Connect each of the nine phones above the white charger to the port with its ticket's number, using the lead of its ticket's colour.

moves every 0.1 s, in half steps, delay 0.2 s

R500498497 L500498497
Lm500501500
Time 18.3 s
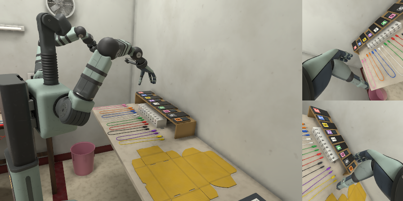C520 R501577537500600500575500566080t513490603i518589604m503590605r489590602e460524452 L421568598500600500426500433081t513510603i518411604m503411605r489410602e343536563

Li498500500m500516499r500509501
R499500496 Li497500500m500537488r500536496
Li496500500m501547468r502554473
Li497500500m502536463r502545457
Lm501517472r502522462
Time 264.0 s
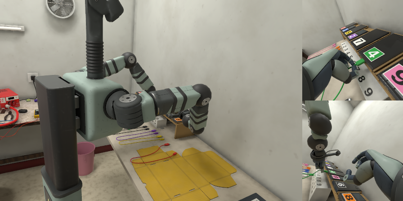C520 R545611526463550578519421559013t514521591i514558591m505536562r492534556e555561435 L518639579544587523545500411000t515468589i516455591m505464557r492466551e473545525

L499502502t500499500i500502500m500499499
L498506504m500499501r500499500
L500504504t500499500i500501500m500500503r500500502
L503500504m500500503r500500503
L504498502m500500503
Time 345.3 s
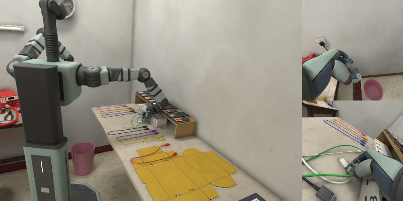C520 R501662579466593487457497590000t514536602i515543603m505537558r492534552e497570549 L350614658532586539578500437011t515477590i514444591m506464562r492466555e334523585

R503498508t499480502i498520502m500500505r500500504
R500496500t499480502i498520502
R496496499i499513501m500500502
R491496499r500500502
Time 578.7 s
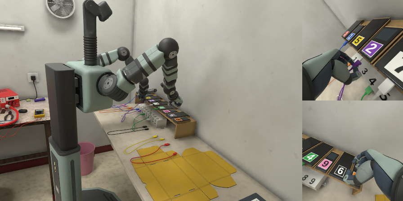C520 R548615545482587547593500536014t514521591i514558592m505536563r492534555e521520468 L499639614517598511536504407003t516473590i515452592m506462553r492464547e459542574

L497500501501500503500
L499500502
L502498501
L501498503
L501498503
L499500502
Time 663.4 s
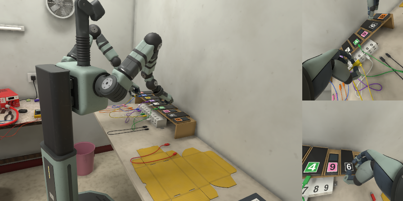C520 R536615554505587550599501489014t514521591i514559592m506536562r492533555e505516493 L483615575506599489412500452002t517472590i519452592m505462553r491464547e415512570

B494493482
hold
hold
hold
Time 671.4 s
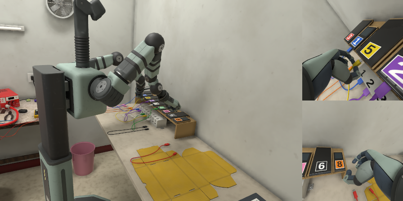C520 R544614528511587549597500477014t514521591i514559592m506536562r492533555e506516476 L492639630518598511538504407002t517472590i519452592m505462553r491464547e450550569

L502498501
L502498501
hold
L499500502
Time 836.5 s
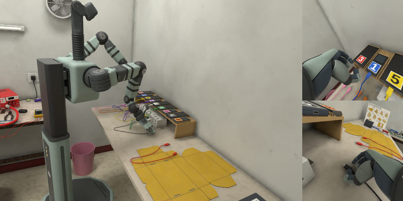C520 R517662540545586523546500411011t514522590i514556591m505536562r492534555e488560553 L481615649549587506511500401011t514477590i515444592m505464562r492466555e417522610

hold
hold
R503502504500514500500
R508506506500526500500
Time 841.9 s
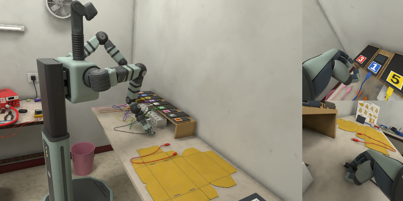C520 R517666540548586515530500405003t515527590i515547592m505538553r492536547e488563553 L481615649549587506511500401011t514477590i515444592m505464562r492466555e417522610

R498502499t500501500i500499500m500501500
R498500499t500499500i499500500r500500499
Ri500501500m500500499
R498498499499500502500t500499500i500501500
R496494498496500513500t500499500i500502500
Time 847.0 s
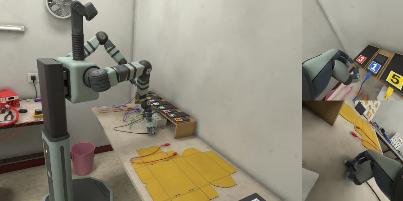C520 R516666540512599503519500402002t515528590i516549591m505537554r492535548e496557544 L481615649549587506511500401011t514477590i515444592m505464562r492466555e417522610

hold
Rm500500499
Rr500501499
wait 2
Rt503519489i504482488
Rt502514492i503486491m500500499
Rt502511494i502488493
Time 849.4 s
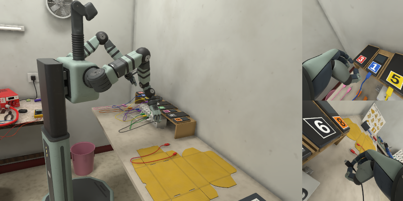C520 R525643542506600502542500409002t515528591i515548592m506538553r492537547e492538540 L481614649549587506511500401011t514477590i515444592m505464562r492466555e417522610

R529486514
R519492507
R508496502
R500498500
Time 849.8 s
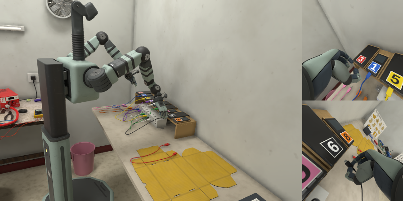C520 R533639546505600502544500410002t515528591i515548592m506538553r492537547e491537540 L481615649549587506511500401011t514477590i515444592m505464562r492466555e417522610

hold
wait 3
R497500501
hold
hold
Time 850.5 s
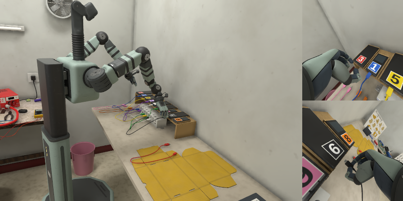C520 R534639546505600502544500410002t515528591i515548592m506538553r492537547e491537540 L481615649549587506511500401011t514477590i515444592m505464562r492466555e417522610

hold
R500498500501502503500t501514492i503486491
R503496504499502506500t502517490i504484489
R505496507498502508500t502518490
R505496507498502508500i504483489
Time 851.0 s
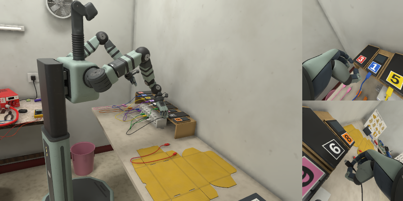C520 R534639546504600502544500410002t515528591i515548592m506538553r492537547e492537540 L481615649549587506511500401011t514477590i515444592m505464562r492466555e417522610

R503496504500502504500
hold
hold
hold
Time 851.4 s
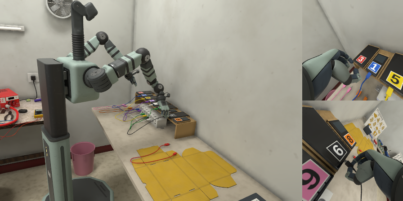C520 R536638548499600501543502410002t515528591i515548592m506538553r492537547e492539541 L481615649549587506511500401011t514477590i515444592m505464562r492466555e417522610

R499496497499500497500
R499496497500498496500
R499496497500498496500
R500496500
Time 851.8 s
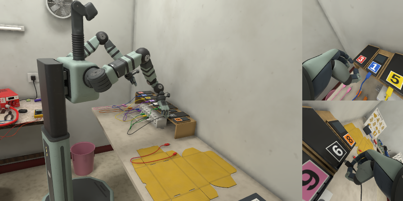C520 R536638548500600501543501410002t515528591i515548592m506538553r492537547e492539541 L481615649549587506511500401011t514477590i515444592m505464562r492466555e417522610

R502498501
hold
R502498501
R502498501
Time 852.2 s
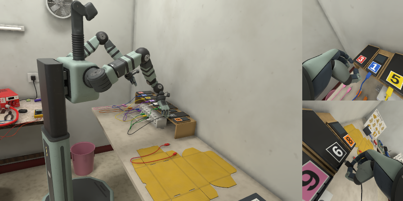C520 R536638548502600501543500410002t515528591i515548593m506538553r492537547e491538541 L481615649549587506511500401011t514477590i515444592m505464562r492466555e417522610

R502498501
hold
hold
Rt503517490i504483487
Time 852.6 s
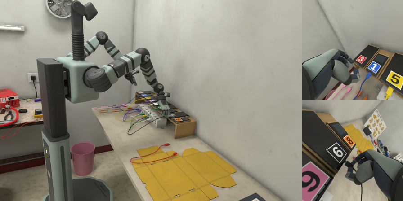C520 R536638548502600501543500410002t514529591i515549593m506538553r492537547e491539541 L481614649549587506511500401011t514477590i515444592m505464562r492466555e417522610

hold
hold
hold
hold
hold
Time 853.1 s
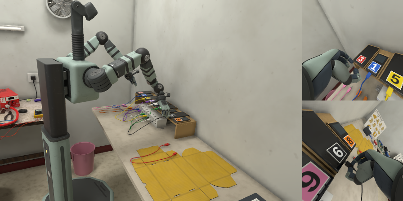C520 R537638548502600501543500410002t514529591i515549593m506538553r492537547e491539541 L481615649549587506511500401011t514477590i515444592m505464562r492466555e417522610

hold
R499498502498504499500
R499498502498508499500
R501500503499508497500
R501500503499508497500
R502498505498506499500
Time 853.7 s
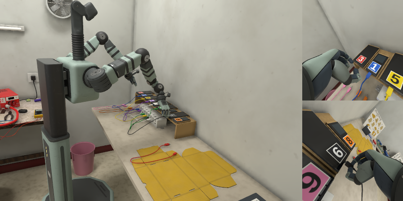C520 R536638548502600500541500409002t514529591i515549593m506538553r492537547e491540542 L481615649549587506511500401011t514477590i515444592m505464562r492466555e417522610

R502498505500506500500
R503498504
hold
hold
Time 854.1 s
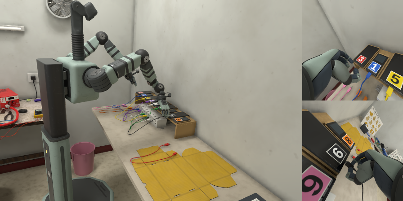C520 R537638548503600499536498407002t513529591i515549593m506538553r492537547e491541543 L481614648549587506511500401011t514477590i515444592m505464562r492466555e417522610

hold
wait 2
R504500502500502500500
R504500504500504500500
R506500505501506498500
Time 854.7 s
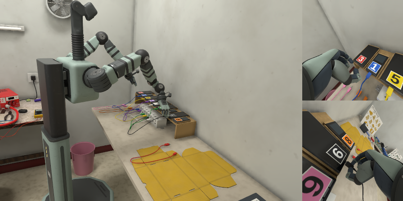C520 R537638548502600500535499406002t513529591i515549593m506538553r492537547e491541543 L481614649549587506511500401011t514477590i515444592m505464562r492466555e417523610

R506498505501506498500
R506498505500506500500
R506498505500506500500
hold
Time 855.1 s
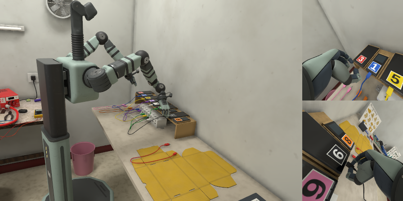C520 R537638549503600499531499405002t513529591i515549593m506538553r492537547e491543544 L481614648549587506511500401011t514477590i515444592m505464562r492466555e417523610

R507500504
hold
Rt506517491
hold
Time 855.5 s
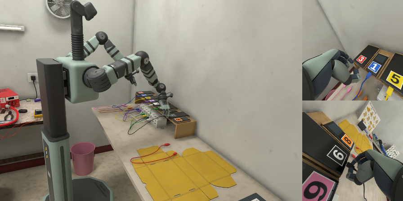C520 R538638549502600499529498404002t512529591i515549593m506538553r492537547e491544544 L481614648549587506511500401011t514477590i515444592m505464562r492466555e417523610

hold
hold
R502498501500494500500
R500498500500490500500
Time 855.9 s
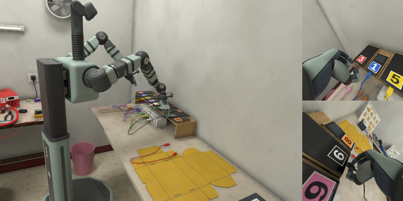C520 R538638549502600499529498404002t513529591i515549593m506538553r492537547e491544544 L481614649549587506511500401011t514477590i515444592m505464562r492466555e417523610

R500498500501488498500
R498498499503488499500
R499498497502488501500
R499498497500490500500
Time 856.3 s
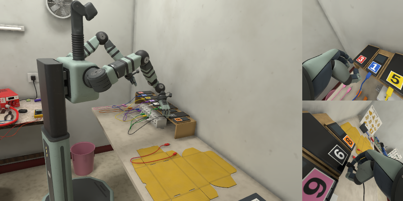C520 R538638549503600499534498406001t514529591i515548592m506538553r492537547e491542544 L481615649549587506511500401011t514477590i515444592m505464562r492466555e417523610

R498498499500494500500
hold
hold
hold
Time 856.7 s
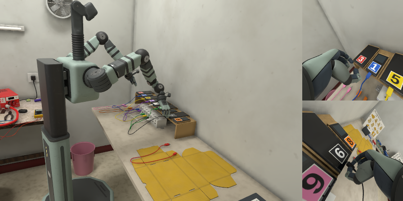C520 R537638549503600500541499409001t515529591i515548592m506538553r492537547e491541543 L481615649549587506511500401011t514477590i515444592m505464562r492466555e417522610

hold
hold
R499498497500498500500t502514492i503485489
R499500497500496500500t502511495i503488492
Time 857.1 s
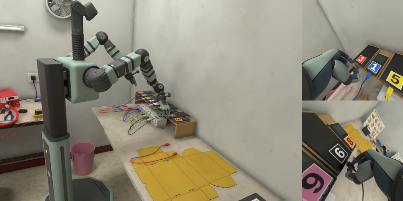C520 R537638549502600500541499409001t516529591i515548592m506538553r492537547e491540543 L481614649549587506511500401011t514477590i515444592m505464562r492466555e417522610

R499500497500496500500t501508496i502490494
R497498496501496498500t501506497i501492495
R497498496t501505498i502493496
Rt500504498i501495497
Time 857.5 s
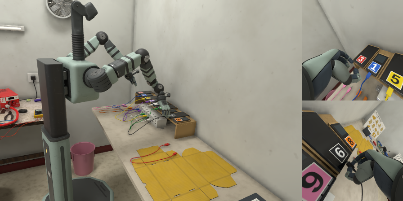C520 R537638548502600500544499410001t516529591i516548592m506538553r492537547e491540543 L481615649549587506511500401011t514477590i515444592m505464562r492466555e417522610

R495500497i501496498r500499501
R493498496t500503499m500500501
R493498496m500499502r500499502
Ri500496498m500499503
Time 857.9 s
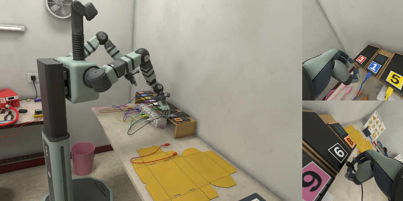C520 R537638548503600500544499410002t515528591i516548592m506538553r492536547e491539542 L481615649549587506511500401011t514477590i515444592m505464562r492466555e417522610

R495498497i500497498r500499502
Rm500500502
Rr500500502
hold
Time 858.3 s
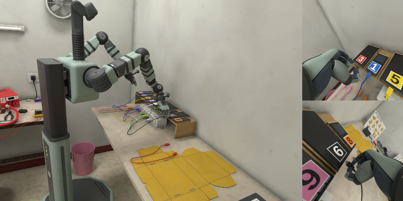C520 R536638548503600500544499410002t515527591i515548592m506537556r492535549e491539542 L481615649549587506511500401011t514477590i515444592m505464562r492466555e417522610

Rt500506497i501495498m500500501r500500501
Rt501512494i502490494
Rt502518489i504484489m500500499r500500499
Rt502521487i504481486m500500498r500500498
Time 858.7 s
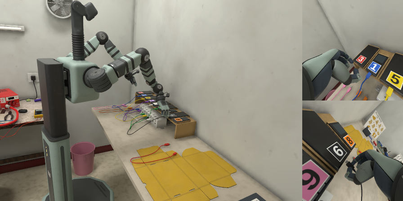C520 R536638548503600500544499410002t515528591i515548592m506537557r492535551e491539542 L481615649549587506511500401011t514477590i515444592m505464562r492466555e417522610

Rt502519488
Rt502518489m500500498r500500498
Rt502518490r500501498
Rm500501498
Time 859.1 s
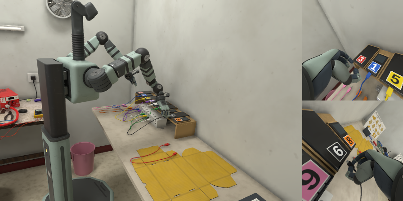C520 R536638548503600500544499410000t515530589i516548592m506537555r492535549e491539542 L481615649549587506511500401011t514477590i515444592m505464562r492466555e417522610

hold
hold
R500498500494496499500
R500500500487494500500
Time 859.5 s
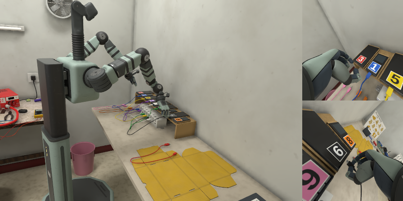C520 R536638548503600500544499410000t515530589i516549592m506538553r492536547e491539542 L481615649549587506511500401011t514477590i515444592m505464562r492466555e417522610

R499500502485494499500
R499498502487494498500
R500498500487494498500
R500500500487494498500
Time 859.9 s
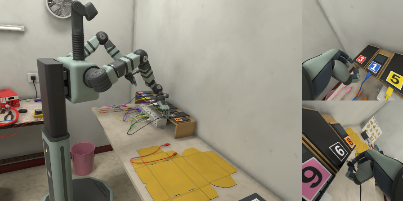C520 R536638548504600491548491413000t515530589i516549592m506538553r492536547e489542546 L481615649549587506511500401011t514477590i515444592m505464562r492466555e417522610

hold
R498498499497500501500
Rt503517491i504480485
hold
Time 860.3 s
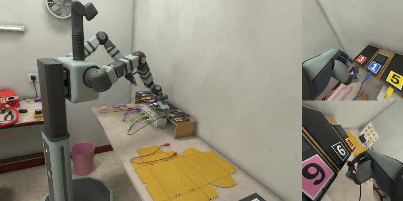C520 R537639548505599485550484415000t515530589i516549592m506538553r492536547e486545550 L481615649549587506511500401011t514477590i515444592m505464562r492466555e417522610

hold
R498500499499500497500
R499500502499502497500
R499498502499504497500
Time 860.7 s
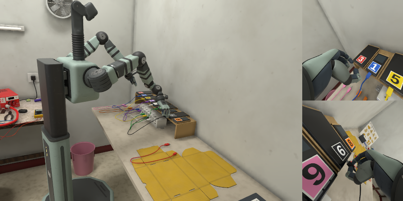C520 R537638548504599484550484415000t515530589i516548592m506538553r492536547e486545550 L481615649549587506511500401011t514477590i515444592m505464562r492466555e417522610

R502498501499504497500
R504498502499504497500t503520489i505479483
R504498502501506498500t503521488i505478481
R505498503501506498500
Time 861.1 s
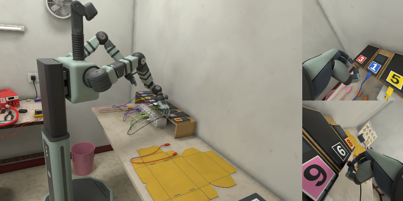C520 R537639548505598483548483414000t515530589i515548592m506538553r492536547e485547551 L481614649549587506511500401011t514477590i515444592m505464562r492466555e417522610

R505498503501504498500t504520488
hold
hold
R504498502500500500500
